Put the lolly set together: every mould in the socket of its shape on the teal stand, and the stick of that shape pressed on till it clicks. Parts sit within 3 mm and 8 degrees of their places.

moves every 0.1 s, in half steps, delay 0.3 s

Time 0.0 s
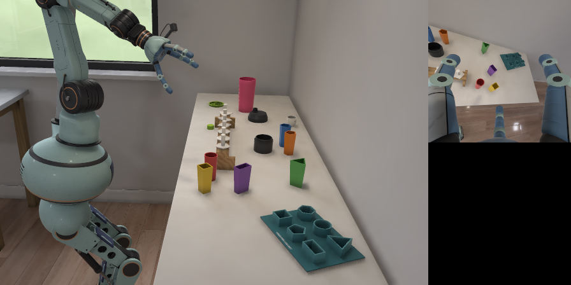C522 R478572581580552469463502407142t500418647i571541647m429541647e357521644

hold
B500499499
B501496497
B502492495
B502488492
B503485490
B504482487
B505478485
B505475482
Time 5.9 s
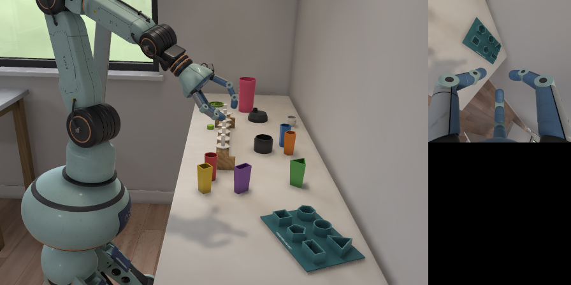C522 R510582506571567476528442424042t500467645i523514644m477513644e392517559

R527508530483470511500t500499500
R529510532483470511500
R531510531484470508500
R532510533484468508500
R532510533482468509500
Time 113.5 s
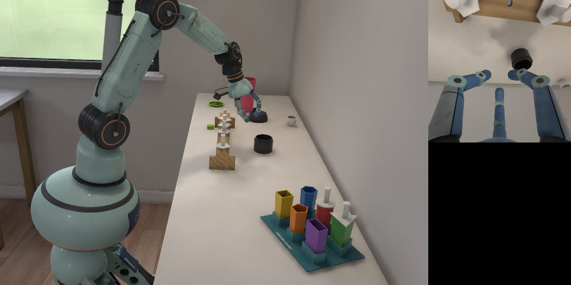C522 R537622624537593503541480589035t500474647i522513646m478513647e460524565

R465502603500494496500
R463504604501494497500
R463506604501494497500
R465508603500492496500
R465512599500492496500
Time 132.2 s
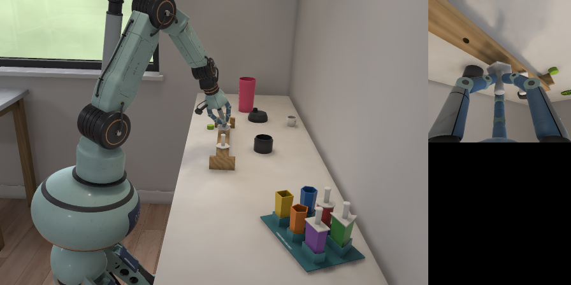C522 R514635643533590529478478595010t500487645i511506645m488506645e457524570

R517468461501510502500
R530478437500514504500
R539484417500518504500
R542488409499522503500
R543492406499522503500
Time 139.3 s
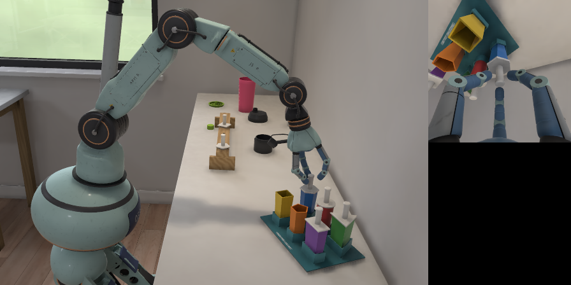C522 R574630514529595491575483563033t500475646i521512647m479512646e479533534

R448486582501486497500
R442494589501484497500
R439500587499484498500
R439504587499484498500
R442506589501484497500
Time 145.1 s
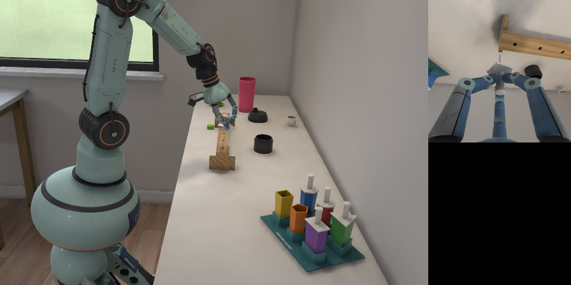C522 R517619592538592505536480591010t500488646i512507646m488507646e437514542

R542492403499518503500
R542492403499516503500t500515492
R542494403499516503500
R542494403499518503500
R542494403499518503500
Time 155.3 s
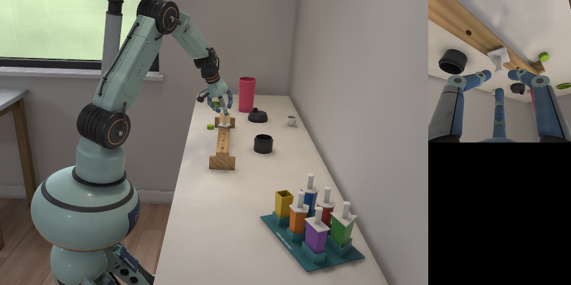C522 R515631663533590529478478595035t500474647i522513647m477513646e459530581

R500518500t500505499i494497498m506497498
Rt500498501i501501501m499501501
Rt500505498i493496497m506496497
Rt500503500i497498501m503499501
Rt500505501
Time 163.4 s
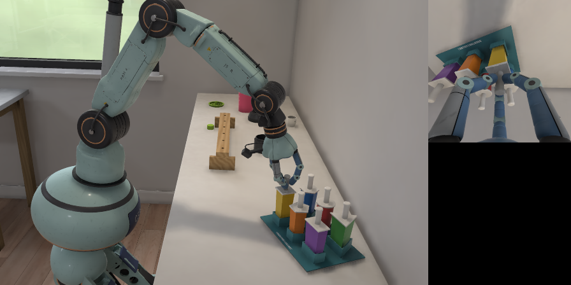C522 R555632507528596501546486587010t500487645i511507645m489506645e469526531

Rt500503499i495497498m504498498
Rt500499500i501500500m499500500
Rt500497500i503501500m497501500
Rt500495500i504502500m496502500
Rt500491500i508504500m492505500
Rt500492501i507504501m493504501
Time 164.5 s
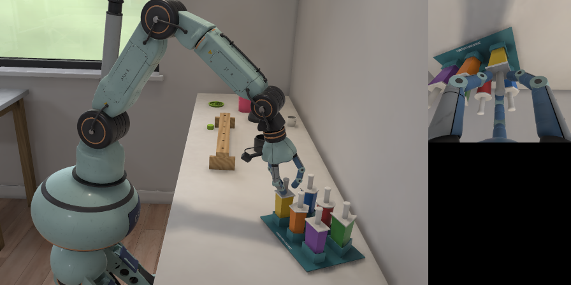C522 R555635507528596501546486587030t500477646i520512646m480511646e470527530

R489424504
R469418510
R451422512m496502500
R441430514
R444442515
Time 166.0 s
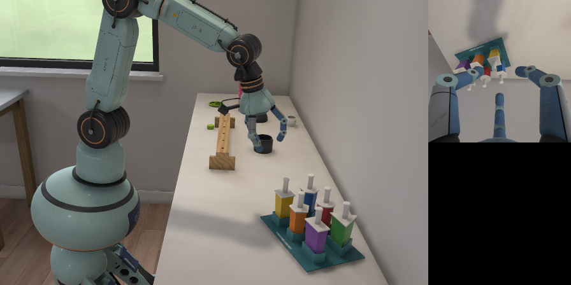C522 R538603511528596501546486587063t500460647i534520647m466520646e444515539

hold
hold
hold
hold
hold
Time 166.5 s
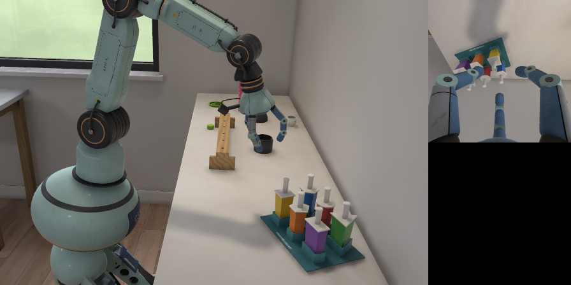C522 R538604511528596501546486587063t500460647i534520647m466520646e444515539

done
